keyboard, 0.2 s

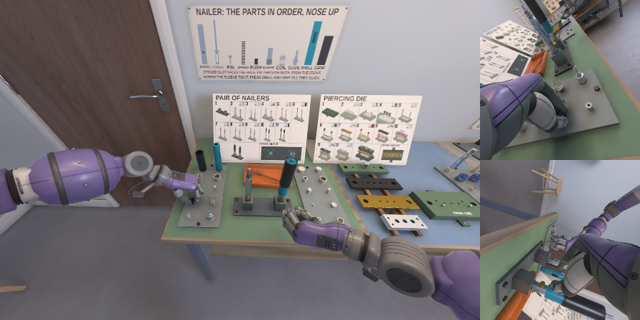R 146 409 236, -22 34 91, -97 0 -23, 12, tips 15 28 124, 15 66 125, 6 43 74, -10 40 66. L -169 491 329, 5 100 1, -97 5 -23, 7, tips 15 -34 124, 24 -55 125, 6 -58 125, -10 -40 66. Base. Head 10 42. Camera 1295, 0 67 74, 100 0 0

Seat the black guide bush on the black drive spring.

R> x1 L> r1 x7 thumb 1 -5 -2 index -1 2 -1 middle 0 1 -1 ring 0 0 -1
